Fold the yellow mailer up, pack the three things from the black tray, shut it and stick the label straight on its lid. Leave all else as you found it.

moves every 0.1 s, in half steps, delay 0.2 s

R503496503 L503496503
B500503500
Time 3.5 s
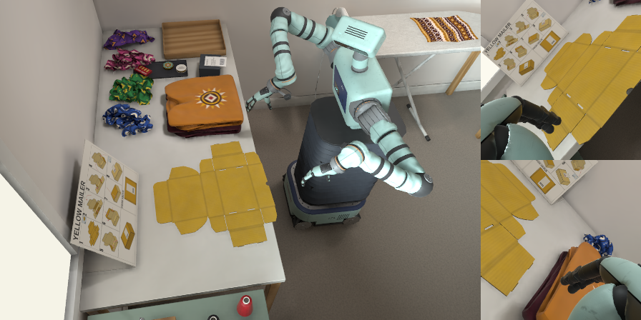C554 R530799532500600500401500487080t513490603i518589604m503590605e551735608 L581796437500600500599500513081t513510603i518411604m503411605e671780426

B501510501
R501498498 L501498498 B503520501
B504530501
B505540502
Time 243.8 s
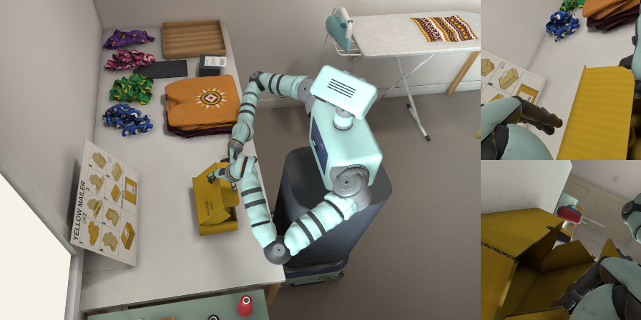C554 R486816458417539460539490409000t513521604i517531601m504533602e531790566 L493800434506600497591493458081t513509604i517414605m503413605e539779361

L498500499
hold
hold
hold
Rt504514497i498491494m500496498
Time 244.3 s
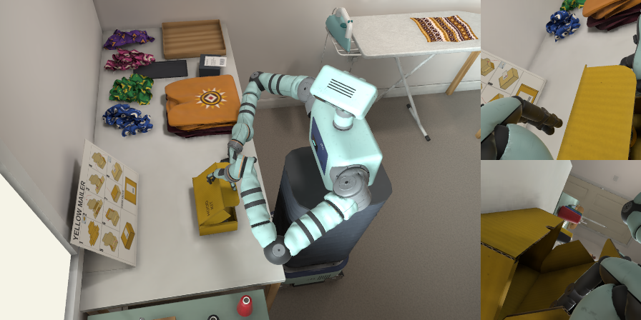C554 R486816458417539460539490409000t513521604i517532601m504533602e531790566 L493801434506600497591493458081t513509604i517414605m503413605e539779361

Rt501500500i500499500m500499500 Lt500499500
Rt500499500i500501500m500501500
Rt500499500i500501501m500502500
Rt500499499i500501500m500503499
Rt501498500i500502501m500503500
Rt501494500i501516502m499510500
Ri501520503m499515502
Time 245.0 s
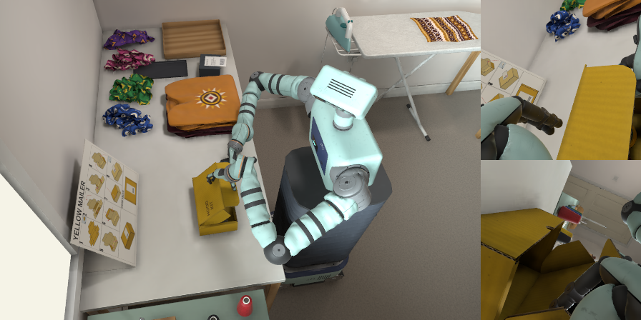C554 R486816458417539460539489409003t513518604i517534602m504535602e531790566 L493801434506600497591493458081t513509604i517414605m503413605e539779361

Rt500499500i500516502m499517503 Lt500499500
Rt499503500i500511501m500513502
Rt499505500m500507501
Rt500505500
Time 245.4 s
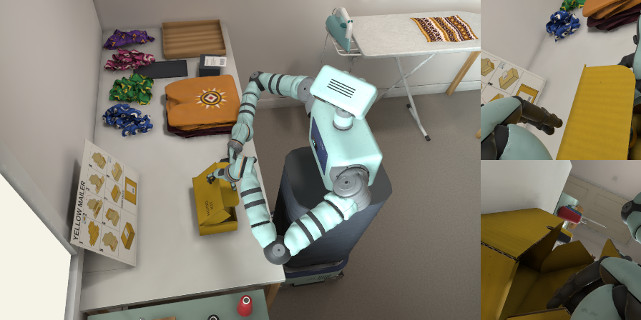C554 R486816458417539460539489409023t513514604i518551605m503549604e531790566 L493801434506600497591493458081t513509604i517414605m503413605e539779361

Rt500505500
Ri500501500 Lt500498500
Rt500504500 Lt501497500
Lt501496501
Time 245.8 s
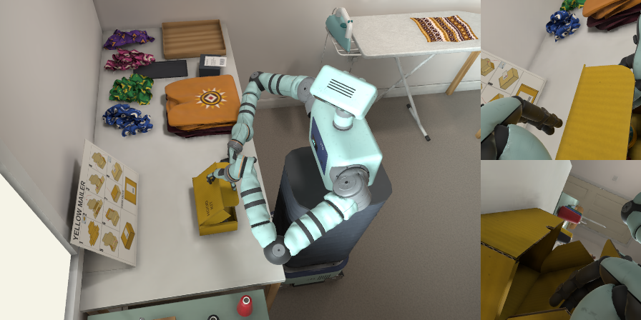C554 R486816458417539460539489409024t513519604i518556605m503556605e531790566 L493801434506600497591493458081t513508603i517414605m503413605e539779361

Rt500504500
hold
Lt501498500
R500498497t501504500 Lt501498500
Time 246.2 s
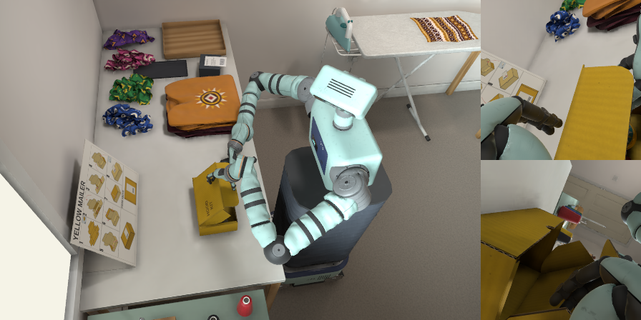C554 R486816458417539460539489409023t512521604i518557605m503556605e531790566 L493801434506600496591493458080t513506604i517414605m503413605e539779361

R500500497
hold
Rm500501501
hold
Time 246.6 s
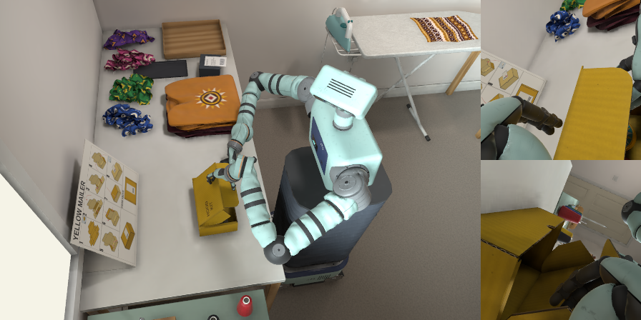C554 R486817458417539460539489409021t512522605i518557605m503556605e530790566 L493801434506600496591493458079t513505604i517414605m503413605e539779361

hold
hold
Rt502502499
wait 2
Rt501501500
Rt501501500
hold
R502496504t501497500i500505501m500504500
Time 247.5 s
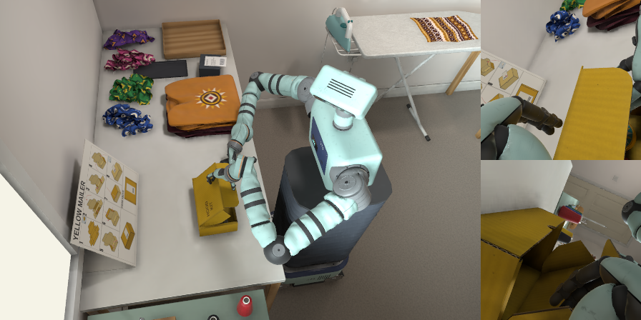C554 R486817458417539460539489409022t513522604i518557605m503557606e530790566 L493801434506600496591493458079t513505604i517414605m503413605e539779361

R500496516t501490500i500510501m500510500
R512498523t501486500i500512500m500512500
R547500525t500490500
R568500534t499495500
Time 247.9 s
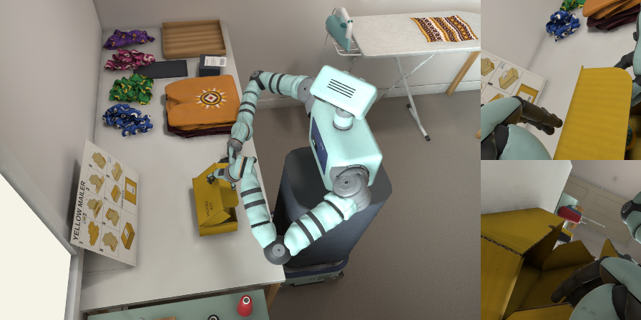C554 R486817460417539460539489409034t513517605i518563606m503563606e531789567 L493801434506600497591493458079t514505604i517414605m503413605e539779361

R551498560
R519496582500500497500
R487494589502500486500 Lt499499500
R463494574505498475500
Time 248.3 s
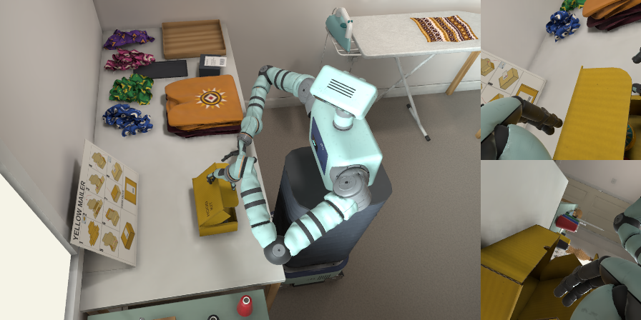C554 R496817473418540460539489409048t513509605i518569605m503570606e544785580 L493801434506600497591493458078t514504604i517414605m503413605e539779361

R450494536506496466500
R445492506507498458500 L501498498
R441494492508500457500
R437498488508500454500e410392420
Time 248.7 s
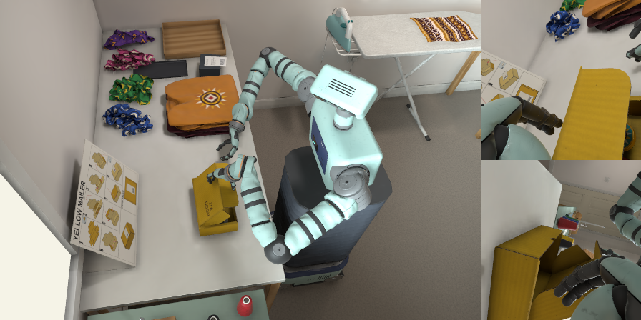C554 R487817482431560460538483409048t513509605i518570605m503570606e536762580 L493801434506600496591493459078t513504604i517414605m503413605e539779361

R429502484510498451500e410402399 Lt501499501
R419508478513498448500
R408516469514500446500 Lt501499500
R403522451513500448500 Lt501500500
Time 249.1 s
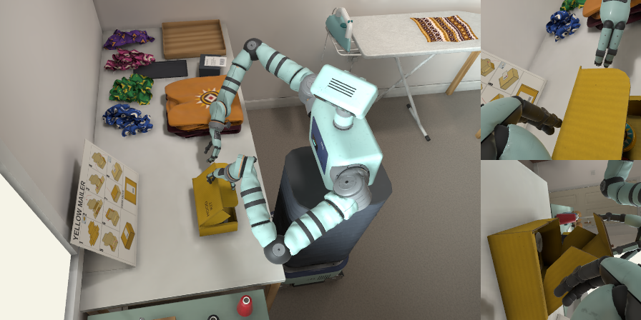C554 R472819479458584464531476408048t513509605i518570605m503570606e517743560 L493801434506600496591493458078t513504604i517414605m503413605e539779361

R411528432511500454500 Lt501501499
R431536409509500465500e457590350 Lt501500500
R460540392505502478500e478602366
R494536384503502487500
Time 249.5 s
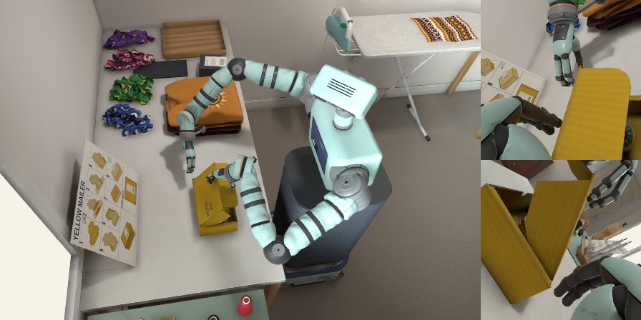C554 R453826465491595472523474406048t513509605i518570605m503570606e504750526 L492801434506600496591493458078t514504604i517414605m503413605e539779361

R518526384501500493500
R533522391500500497500
R541520412500498500500
R544514446502494501500
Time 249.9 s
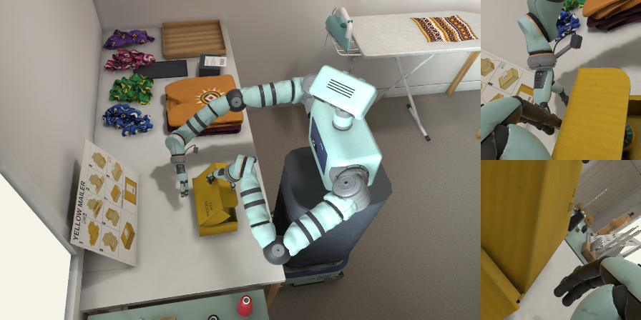C554 R454832440498596474521475406048t513509605i518570605m503570606e505764504 L493801434506600497591493458078t514504604i517414605m503413605e539779361

R538506474502494501500
R522500493502496501500
R510498501500498500500 Lt499500500
hold
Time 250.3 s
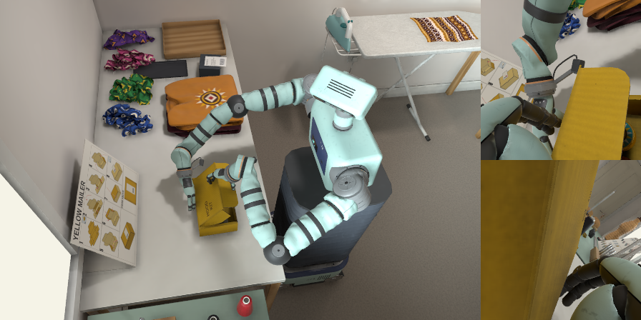C554 R461834432499597475525476406048t513509605i518570605m503570606e506763501 L493801434506600497591493458078t514504604i517414605m503413605e539779361

hold
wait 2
R505498504
R505498507
R505496504
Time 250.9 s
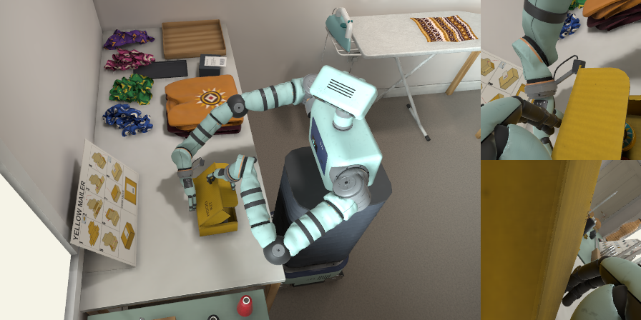C554 R461835433499597475525476406048t513509605i518570605m503570606e506763501 L493801434506600497591493458078t513504604i517414605m503413605e539779361

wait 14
Lt500500499
hold
hold
hold
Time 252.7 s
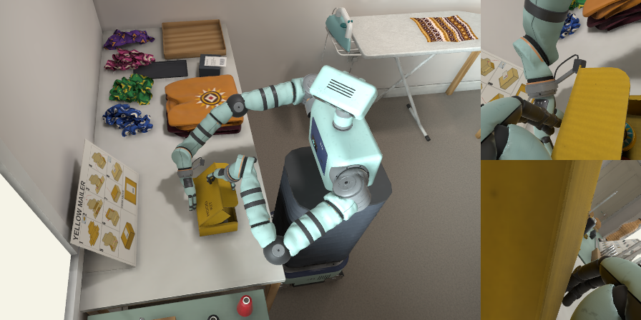C554 R461835433499597475525476406048t513509605i518570605m503570606e506762501 L493801434506600497591493458078t513504604i517414605m503413605e539779361

Ri501501501 Lt499499501
hold
Ri501500500
Li501498499
Li500499500
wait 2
Ri499500500 Li500499500
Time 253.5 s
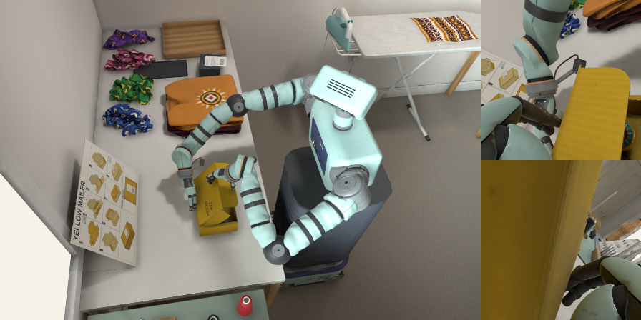C554 R461835433499597475525476406048t513509605i518570606m503570606e506762501 L493801434506600497591493458078t513504604i518414605m503413605e539779361

Lt500500499
Lt500501499
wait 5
Ri501500500
hold
hold
Ri500500499
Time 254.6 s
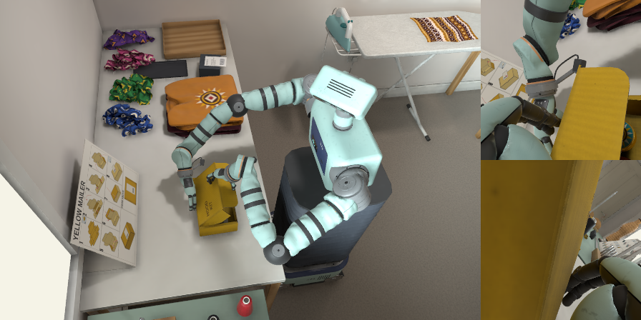C554 R461835433499597475525476406048t513509605i518569605m503570606e506762501 L493801434506600497591493458079t513504603i517413605m503413605e539779361

Lt501500500
hold
hold
hold
hold
Ri500500501
hold
hold
hold
hold
hold
Lt499500500
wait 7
Lt501500500i501499500
hold
hold
hold
hold
Li499500500
Ri501500500
Ri501500499
Lt499500500
hold
hold
hold
R504496501i500501501 L508512497503500503500
R504496498i499501501 L513526490505498507500
L515530492507498514500t501500500
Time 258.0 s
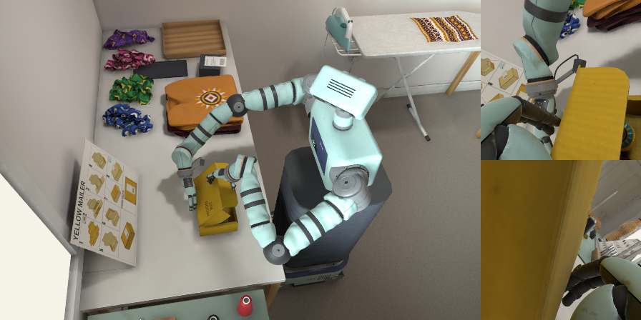C554 R461835433499597475525476406048t513509605i518569605m503570606e506762501 L493801434506600497591493458079t513504603i517413605m503413605e539779361

L513530498509500521500
L507532498510500522500t499500500i501502501
L500534497509500521500
L493536496507500516500t498499500
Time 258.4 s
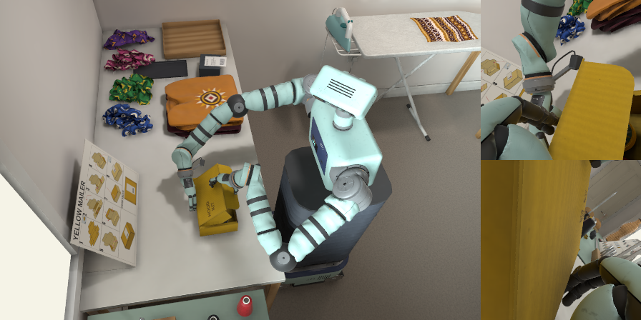C554 R462835432499597475525476406048t513509605i517570606m503570606e506763501 L495807433496600502591504459080t515505603i517412604m503413605e546788358

L487536497505500512500
Ri500499500 L481536497503500508500t497499500
L480534496
L491532498502500507500i500502501
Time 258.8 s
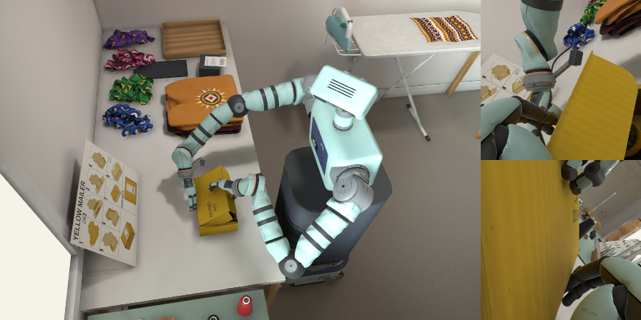C554 R462834432499597475525476406048t513509605i517570606m503570606e506763501 L493814432484598507590517460080t515505603i518412605m503413605e553797357

Ri501500500 L503532500504500511500
L504520501
Lt497498500i500503501
Lt496498500
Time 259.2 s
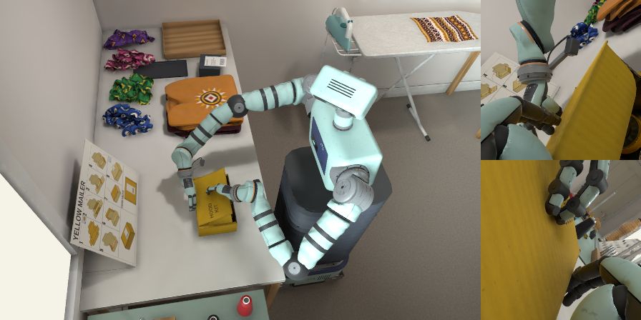C554 R461834432499597475525476406048t513509605i517569606m503570606e506763501 L491822432478597510589524461081t515506603i518411604m503412605e559803357

L499506502498502499500i500504501
Ri502501500
Lt496497500i500505501
hold
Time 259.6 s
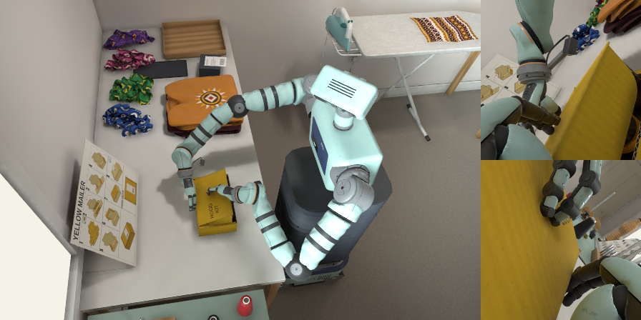C554 R461834432499597475525476406048t513509605i517569606m503570606e506763501 L491822432477597510589525461081t514507603i518412604m503412605e559803357

hold
Lt496497500
Ri502501499 Li501505501
Lt495497500
hold
Li501505501
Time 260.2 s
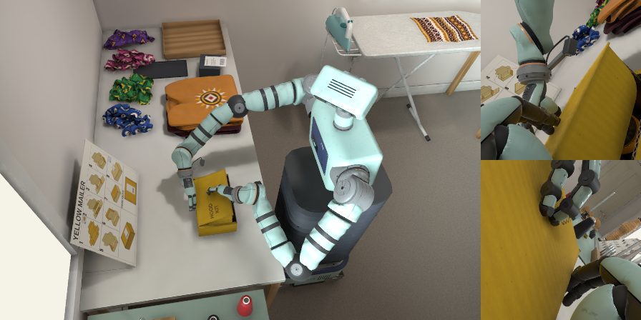C554 R461834433499597475525476406048t513509605i518569605m503570606e506763501 L491822432477597510588526461081t514506603i517412605m503412605e559803357

Li501505501
Li501505501
Ri501502501 Li501506501
Li501506501
Ri501502501 Li501506501
Li501506501
Li501505501
Li501505501
Li501504500
Li501504500
Li501503500
Ri501500499 Li501503500
Li501502500
Ri501500499 Li502502500
Li502502500
Li502502500
Li501501500
Li501501500
Ri501502501 Li501501499
Li501501499
Ri502502501 Li501501499
Li501500499
hold
Li502500499
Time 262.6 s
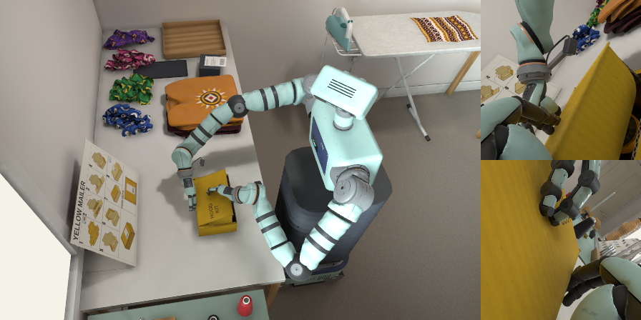C554 R461834433499597475525476406048t513509605i518570606m503570606e506763501 L491822432477597510589525461081t513506603i518411604m504412605e559803357

Li502500499
Li502500499
Li501500499m501501500
Ri501500499 Li501500499
Lt495495502i501501499m501503500
Ri501500499 L503502497495502488500t495498500i501498498m500499500
L509500492488504477500i501497498
L511500493485504471500t496497500
L510498501485504469500i501500499
L510500503485502469500
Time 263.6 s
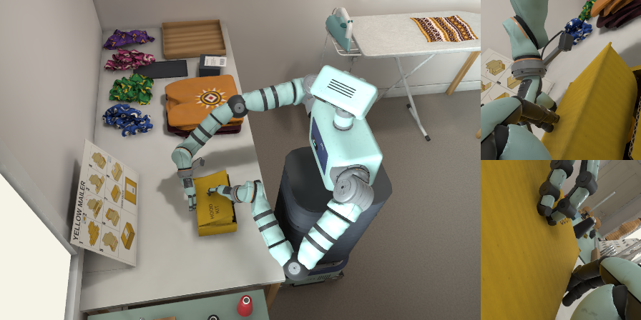C554 R461835433499597475525476406048t513509605i518569605m503570606e506763501 L492822431486599506590515459081t512507603i519408603m504409604e557801356

Ri501501501 L510504503486502470500m500505502
L507514504487502473500t498496501i500501500m501507502
Ri500501501 L505522504488502477500i500501499
Ri499499500 L505516504493500484500t502501501i499500500m501508502
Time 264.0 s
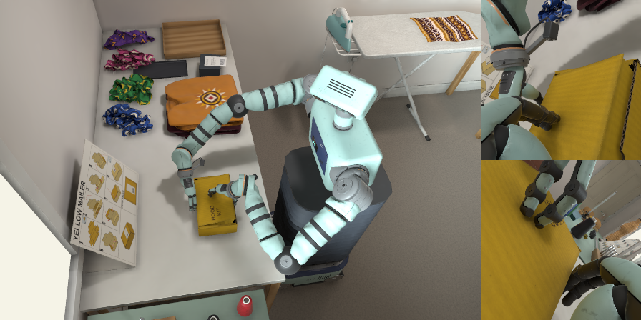C554 R461835432499597475525476406048t513509605i519570605m503570606e506763501 L494822431506600497591493458081t511507603i519409604m503406604e549794359

L506510502495500490500t503504501m501508502
Lt503504500i499499500
Lt502504500m502510503
R502496504t500501500i500499500m500498500 L504508498t501501500m502511503
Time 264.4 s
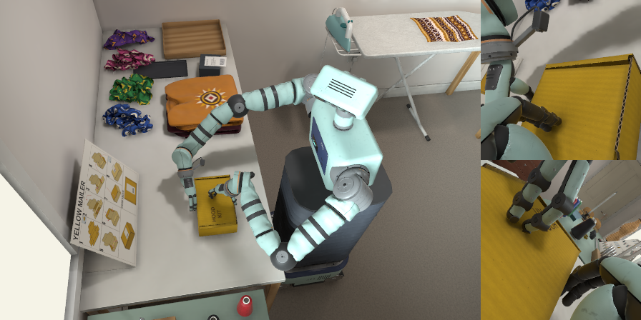C554 R462834432499597475525476406048t513509605i518570605m503570606e506763501 L495824431513599493590485459081t512508604i518412605m502407604e545792361

R486468525497512500500t500505500i500495500m500494500 L502480486498508496500t500502499m502510503e500492494
R469432552494528498500 L498444472498516499500i500499500m502511503
R478418578488534495500t500505500i500495500m500494500 L490440447500528503500t500501500m500500501
R498422598484534494500t500504500i500495500e502428620 L484464420501540508500m499495499
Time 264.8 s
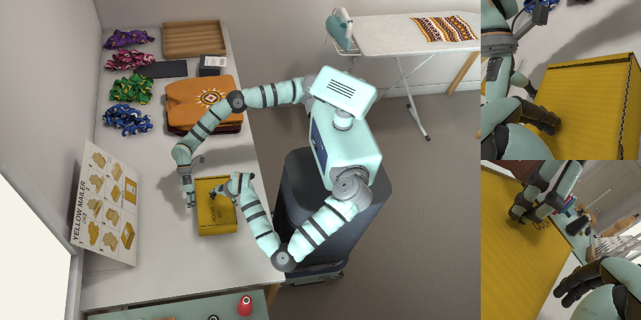C554 R459830436498597474519475405042t513511605i518567605m503566606e505760504 L494821429513599493588485455081t513510603i517411604m504416606e546791360

R508428607481532494500t500504500e515442626 L478484405501546514500m499494498
R513434608481532494500t500506499i500496499m500497499 L477490401501548514500
R519446613483534496500t500501500i500499500m500499500 L475492400501550514500m500498499e541506467
R526458617483534498500t500501500 L475492400501550514500e532504478
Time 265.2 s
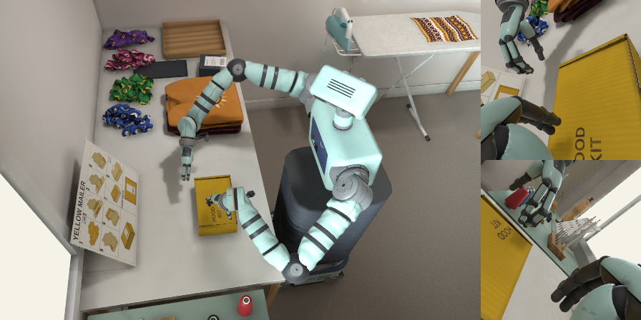C554 R457814457493593464493463407032t513516605i518562605m503562606e505743530 L490814411503600491572492431081t513510603i517412604m504412606e553787350

R536474618485534503500t500499500 L477492401500548516500m500499500e521500484
R543484619486534507500 L477490401500548516500e509496492
R545490620488532505500 L477490401500550516500
R545490620488532505500 L477490404500548516500
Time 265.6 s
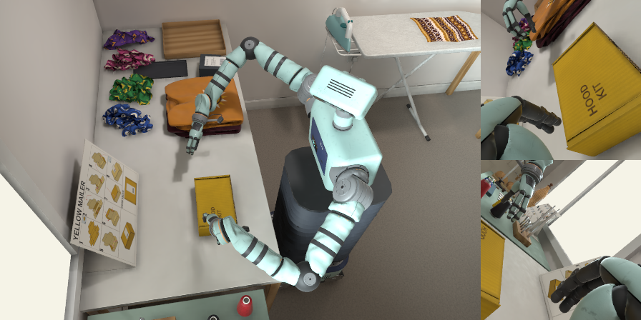C554 R464806485479587456467451419030t513518604i518561605m503561606e524742568 L484812386487599495538500407081t513511603i517412604m504410605e562787343

R545492617488534508500 L487494436499532510500
R545492617488534508500 L495496475
R546492618488534508500
R545492617488534508500
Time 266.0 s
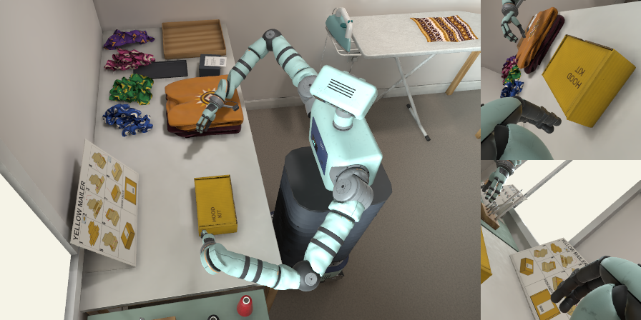C554 R472803511463582456451443434031t513517604i518561605m503561606e548746586 L480811372479598500515503401081t513511603i517412604m504410605e560785343

R543492616489534509500 L502500501500500500500
R543492616489534509500
R543492616491532511500 L503498500
R545492617492530512500
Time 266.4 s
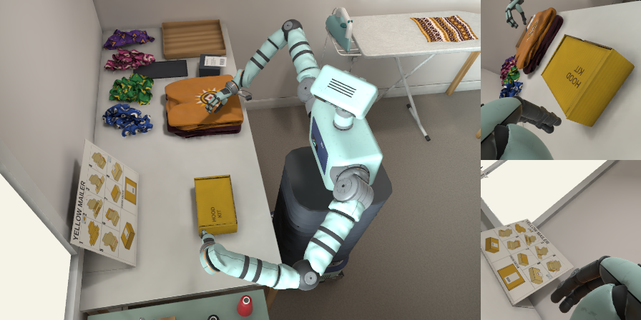C554 R481801537447575461441434453031t513517604i518561605m503561606e565735590 L480811373479598500514503401081t513511603i517412604m504410605e560785344

R546492616494530513500e536474494
R546492618495530515500
R546492618495530515500
R547494617495528515500
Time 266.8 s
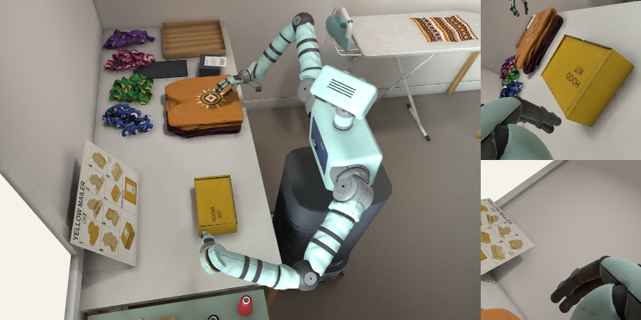C554 R489800559435569469439428468031t513517604i518561605m503561606e572728588 L480811373479598500515503401081t513511603i517412604m504410605e560785343

R546494616495528515500
R546494616497530516500
R546492616497530516500
R546494616497530516500
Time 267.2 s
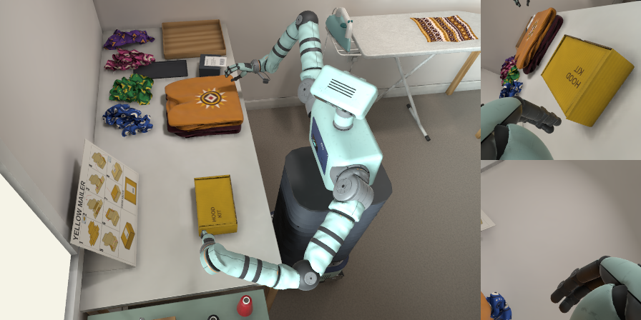C554 R499798588421560484442420486031t513517604i518561605m503561606e576726588 L480811373479598500515503401081t513511603i517412604m504410605e560785343

R535516607497526513500
R518546592498522511500
R492580559498516509500
R471602525
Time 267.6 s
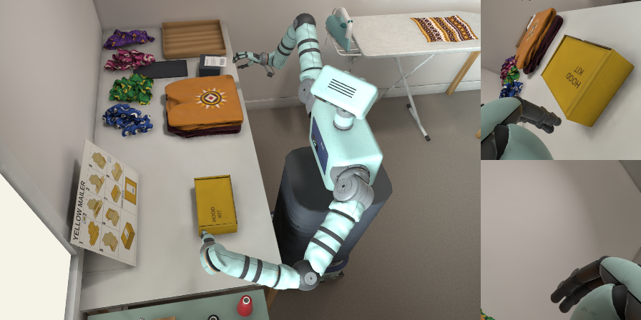C554 R505800608415552496448415497031t513517604i518561605m503561606e574730589 L480811373479598500515503401081t513511603i517412604m504410605e560785343

R475576505
R491530498
hold
hold
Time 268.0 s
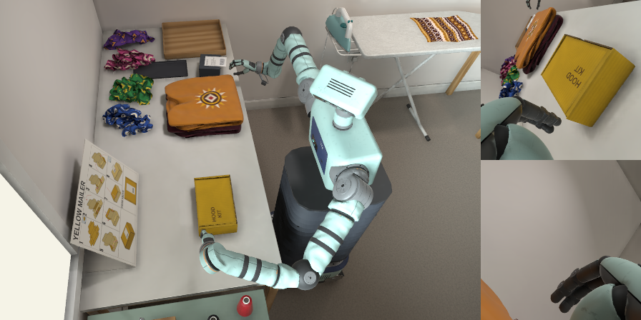C554 R501817614413550499450413500031t513517604i518561605m503561606e564748592 L480811373479598499515502401081t513511603i517412604m504410605e560785343

hold
hold
L500498500
R500498497
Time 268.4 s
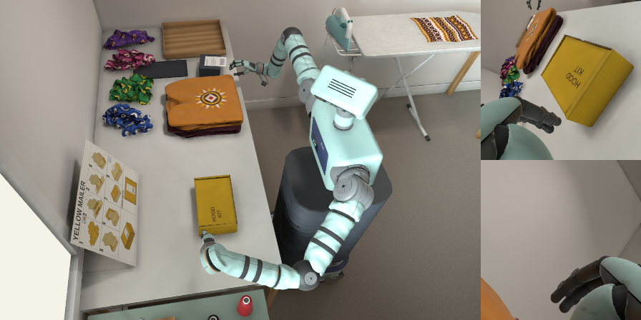C554 R501816614413550500450413500031t513517604i518561605m503561606e564749592 L480811373479598500515503401081t513511603i517412604m504410605e560785343

hold
hold
hold
B499497500
B497487500
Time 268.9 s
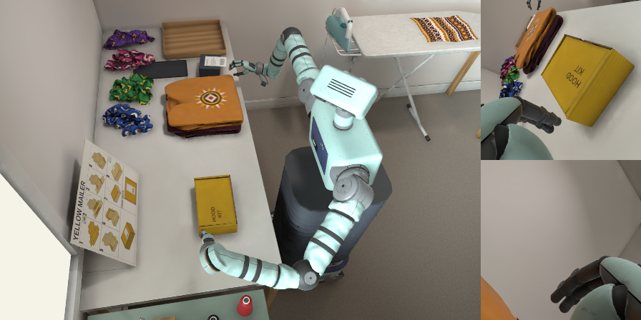C554 R501817614413550500450413500031t513517604i518561605m503561606e563749592 L480811373479598500515503401081t513511603i517412604m504410605e560785344

B495473500
B492459500
B490451500
R501506511 B489449501
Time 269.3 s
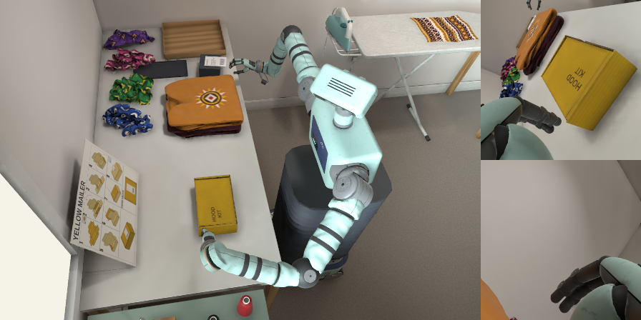C554 R501815620413550500450413500031t513517604i518561605m503561606e564749603 L480812379479598500515504401081t513511603i517412604m504410605e560785355

B490454501
B493465500
B496480500
hold
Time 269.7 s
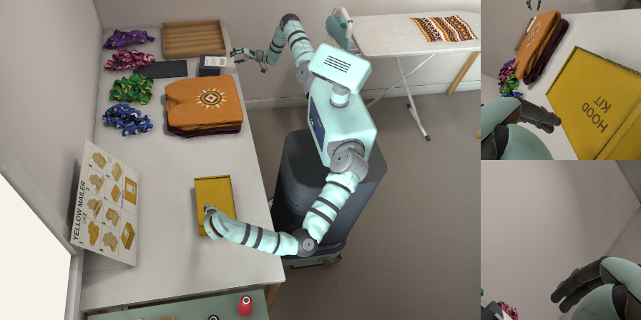C554 R501818642413550499450413501031t513517604i518561605m503561606e564749620 L481811402479598499515502401081t513511603i517412604m504410605e561785371

hold
hold
hold
hold
